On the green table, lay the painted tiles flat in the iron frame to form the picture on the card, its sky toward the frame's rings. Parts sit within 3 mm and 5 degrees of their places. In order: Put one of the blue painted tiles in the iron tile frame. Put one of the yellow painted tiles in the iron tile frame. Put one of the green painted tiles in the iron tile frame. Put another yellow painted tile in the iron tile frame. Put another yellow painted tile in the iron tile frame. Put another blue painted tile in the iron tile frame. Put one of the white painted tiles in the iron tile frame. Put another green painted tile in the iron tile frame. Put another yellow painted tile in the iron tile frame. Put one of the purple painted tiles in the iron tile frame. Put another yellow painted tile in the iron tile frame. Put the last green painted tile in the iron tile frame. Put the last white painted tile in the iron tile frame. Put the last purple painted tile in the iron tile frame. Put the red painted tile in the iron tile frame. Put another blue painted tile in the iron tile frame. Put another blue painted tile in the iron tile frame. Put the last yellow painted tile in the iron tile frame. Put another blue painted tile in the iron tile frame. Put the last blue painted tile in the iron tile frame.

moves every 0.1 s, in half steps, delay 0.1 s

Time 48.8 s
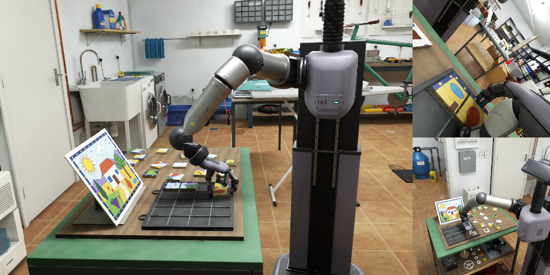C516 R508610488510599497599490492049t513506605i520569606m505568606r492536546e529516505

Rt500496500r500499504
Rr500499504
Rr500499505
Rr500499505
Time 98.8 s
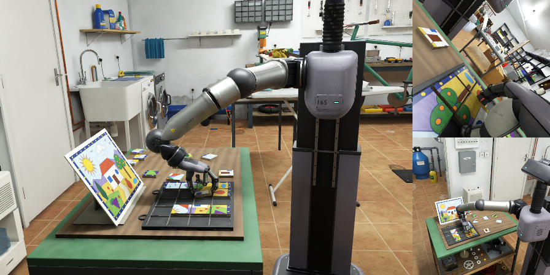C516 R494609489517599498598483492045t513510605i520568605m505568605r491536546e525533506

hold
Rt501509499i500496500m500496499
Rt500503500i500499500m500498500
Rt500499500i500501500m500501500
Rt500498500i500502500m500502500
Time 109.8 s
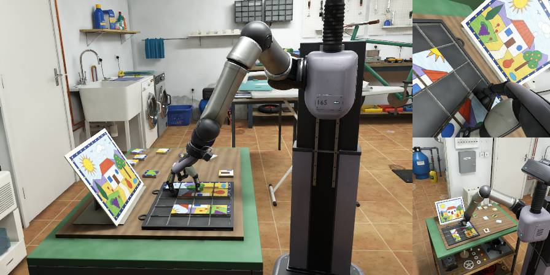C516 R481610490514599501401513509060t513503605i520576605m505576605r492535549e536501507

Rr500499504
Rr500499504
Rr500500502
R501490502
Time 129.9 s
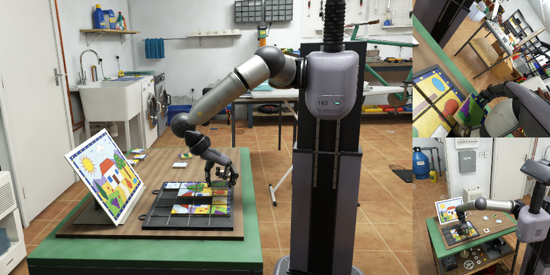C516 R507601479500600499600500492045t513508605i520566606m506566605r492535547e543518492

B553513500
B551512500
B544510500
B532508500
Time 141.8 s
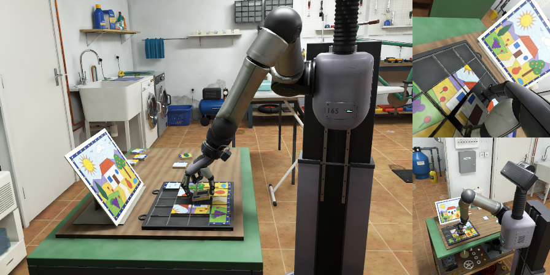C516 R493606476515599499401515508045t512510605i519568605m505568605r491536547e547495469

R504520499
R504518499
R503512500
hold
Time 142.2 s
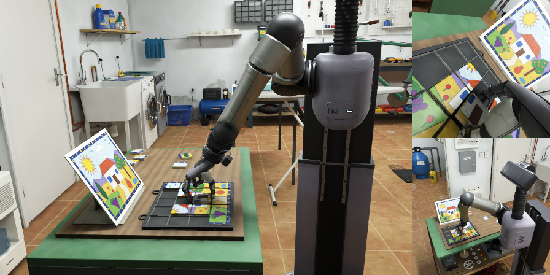C516 R493609476514599500401514509045t512510605i519568605m505568605r491536547e548499466

hold
hold
R503500500
hold
R503500500501500502500t502512499
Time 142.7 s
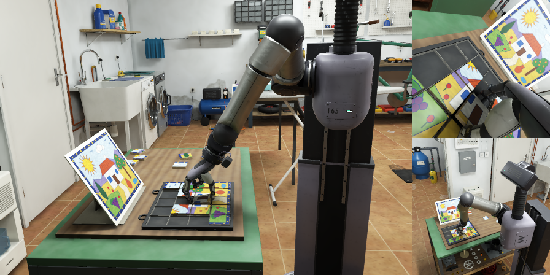C516 R493610476514599500401514509045t512510605i519568605m505568605r491536547e548500466

hold
hold
hold
Rt501509499i500496499m500496499
Rt500503500i500499500m500499500
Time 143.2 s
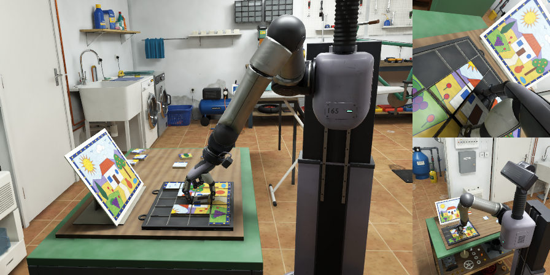C516 R493610476513599500401513509045t513510605i519568605m505568605r491536547e548500465

Rt500499500i500501500m500501500
Rt500498500i500502500m500502500
Rt500496500i500503500m500503500
Rt500496500i500504500m500504500
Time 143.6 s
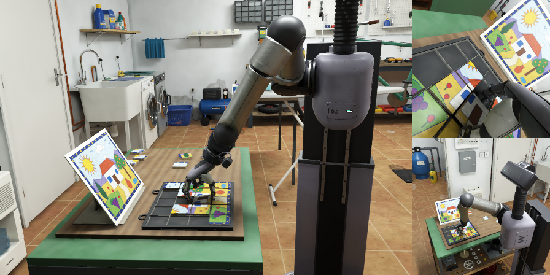C516 R493610476513599500401513509048t513509605i520570605m505570605r491536547e548500465

Rt500492500i500506500m500507500r500499504
Rt500494500i500505500r501498505
Rt500497500r501498505
Rm500501500r501499505
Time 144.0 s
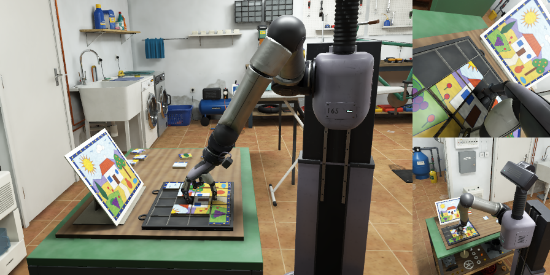C516 R493610476513599501401513509061t513502605i520576605m505576605r491535550e548500465

Rr500499504
hold
R501496502
R501482502
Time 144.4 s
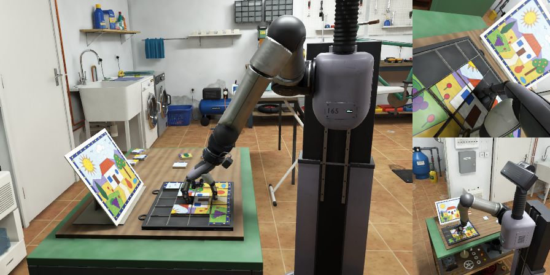C516 R493610476513599501401513509062t513502605i520577605m505577605r492534555e548500465

R500468503
R493456519500502500500
R480454541500504500500
R464466571501506502500
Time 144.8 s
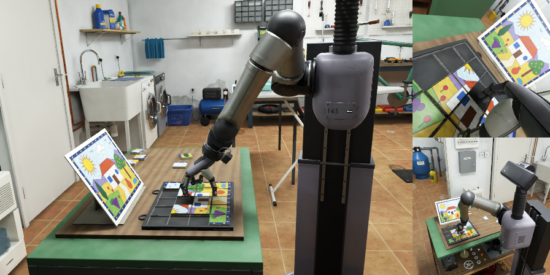C516 R493606477513599500401513509062t513502605i520577605m505577605r492534555e548496468

R449480594500508503500e443492529
R436492616500510503500
R431496631501512504500
R428498639501512504500
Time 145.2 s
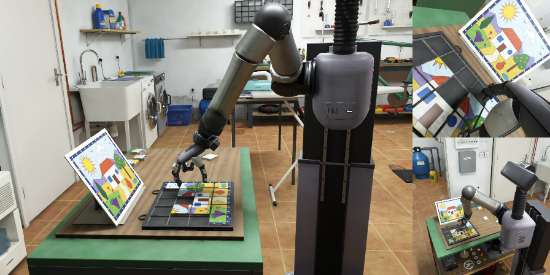C516 R484601491512599500402512513062t513502605i520577605m505577605r492534555e539493473

R426498644500512506500
R426498644500512506500e403518574
R426498644500512506500
R425498642502512506500
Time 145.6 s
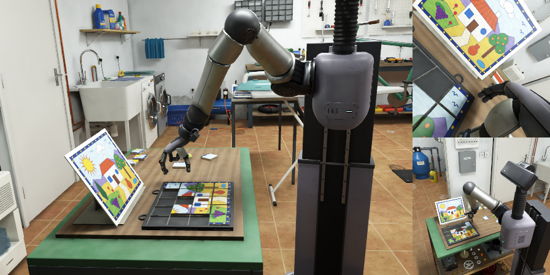C516 R471601515510600499403510520062t513502605i520577605m505577605r492534555e522495485

R425498642502512506500
R425498642502512506500
R426498644501512504500
R426498644501512504500e453526623
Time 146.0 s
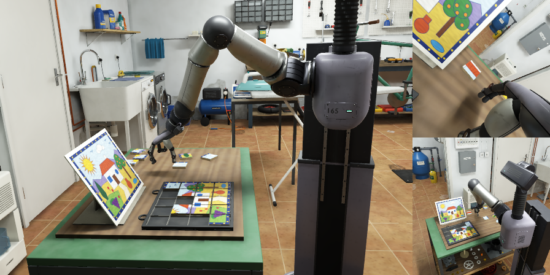C516 R458601539507600499404507527062t513502605i520577605m505577605r492534555e508497502

R426500644502512506500e462534621
R425498642502512506500e469542614
R425498642502512506500
R423500641502512506500
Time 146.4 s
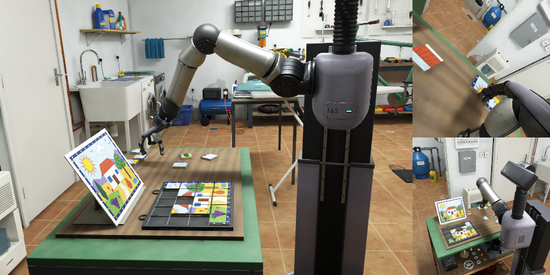C516 R445601564505600499406505533062t513502605i520577605m505577605r492534555e501501524

R425502639502512506500
R428510628502512506500
R435518614502510506500
R450522591501508504500
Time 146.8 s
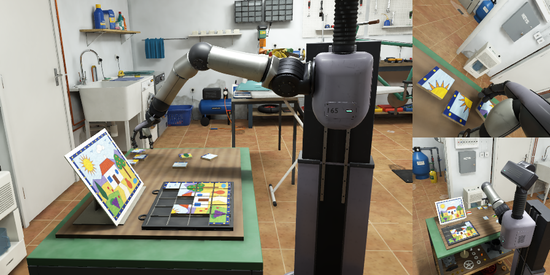C516 R432602588502600499408502540062t513502605i520577605m505577605r492534555e497516537

R464522565501506504500
R479514537
hold
hold
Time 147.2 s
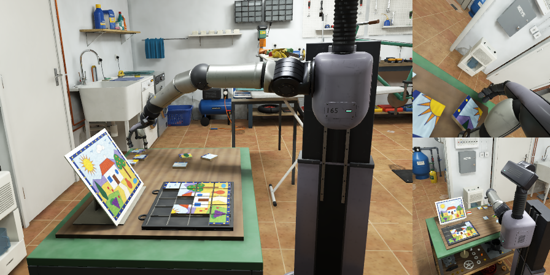C516 R424607601501600500410501543062t513502605i520577605m505577605r492534555e498532549

hold
R503498497
hold
hold
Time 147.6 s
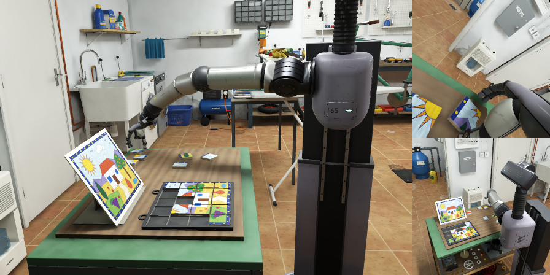C516 R424607602500600500410500543062t513502605i520577605m505577605r492534555e498533550

R503510497
R504522499
R504528499
R503520497
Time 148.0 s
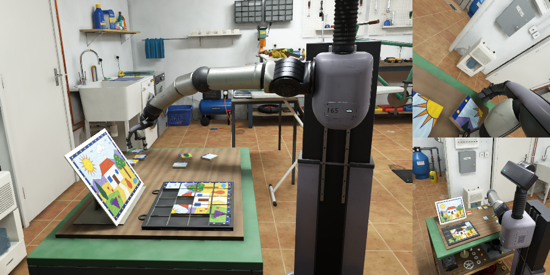C516 R424609602500600500410500543062t513502605i520577605m505577605r492534555e499534550

R503512497
R503504497501502502500
hold
hold
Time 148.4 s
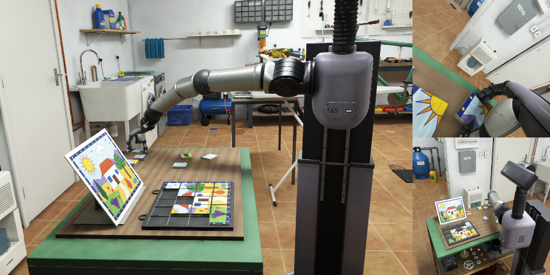C516 R424612602500600500410500544062t513502605i520577605m505577605r492534555e499536551

hold
R503496497
hold
Rt500508500i500491500m500492500
Rt500501500i500499500m500499500
Rt500506500i500497500m500497500r500500499
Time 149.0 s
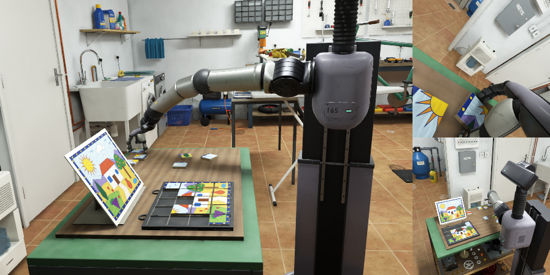C516 R424612602500600500410499544060t513503605i520575605m505576605r492534555e499536551

Ri500495500m500495500r500500501
Ri500495500m500495500r500500501
Rt500504500i500495500m500495500r500500501
Ri501500500m500496500
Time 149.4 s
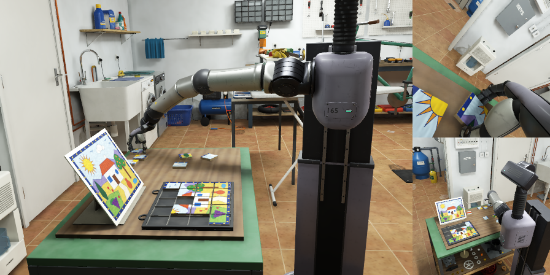C516 R424612602500600500410500544049t513508605i520569605m505570605r492534556e499536551

Rt500501500i500499500m500499500r500500499
Rt500506500i500497500m500497500r500500498
Rt501510499i499494500m500495499r500500497
Rt501511499
Rt501512498i499493499m500493498r500500498
R503492497t500512499r500500498
R503480497i500493499r500500498
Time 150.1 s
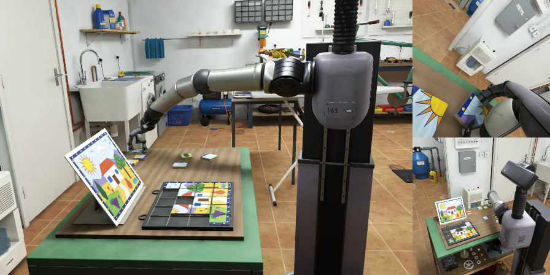C516 R424612602500600500410500544045t513509604i520568605m505568605r492534553e499536551

R508468488500498500500m500494499r500500498
R516458470500496500500
R528456444500492500500t501513499r500500498
R541458419500488500500
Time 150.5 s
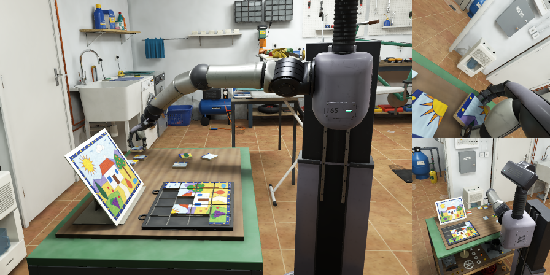C516 R425607599500600500410500543045t512509605i520567605m506567605r492534551e498531548

R553466396500486500500e505390435
R563474377500484500500r500501498e516388442
R569484366500484500500e523398441
R571492362499482498500e522420428
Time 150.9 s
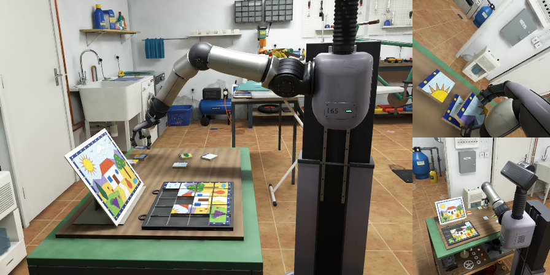C516 R433602581499600500406499535045t512509605i520567605m506567605r492534549e498514536

R570498358500482497500
R568500356500484497500r500501499
R567500355500484497500
R566500356499486498500
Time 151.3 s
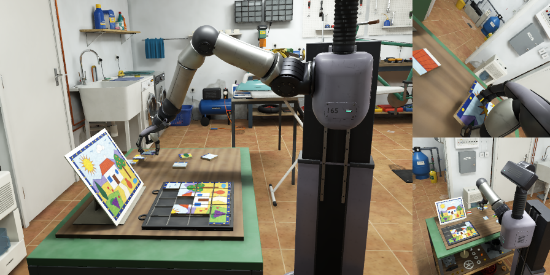C516 R445601558499600500404499526045t512509605i520567605m506567605r492535547e501502521

R564500357500486500500
R563502358500488500500
R563502358500488500500
R560500358499490498500
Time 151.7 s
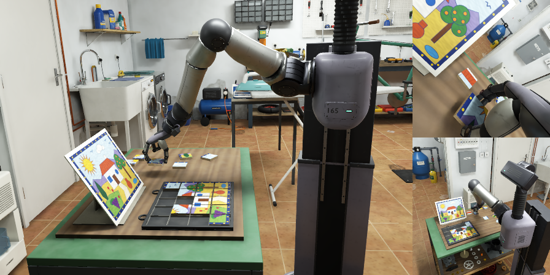C516 R455601533499600500402499519045t512509605i520567605m506567605r492536547e508498501

R558500357499490498500e575496400
R557500358499490498500e585498405
R554500358
R553498356502494499500
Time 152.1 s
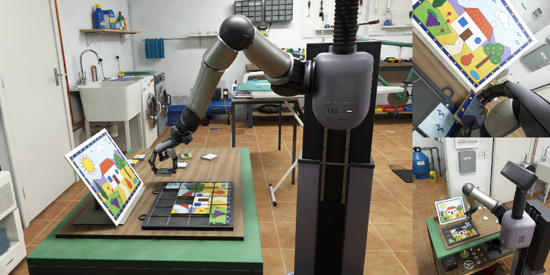C516 R464601509499600500401499513045t512509605i520567605m506567605r492536547e521498483

R549498355500494500500
R546498354500494500500
R542500353
R538500351499496498500t502513498r500501500
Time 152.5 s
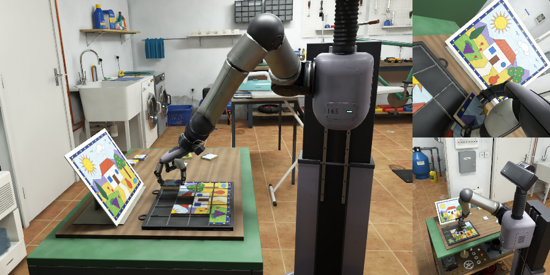C516 R472601484499600500400499510045t512509605i520567605m506567605r492536547e537498471

R533504358
R526514369
R519522391
R510526414
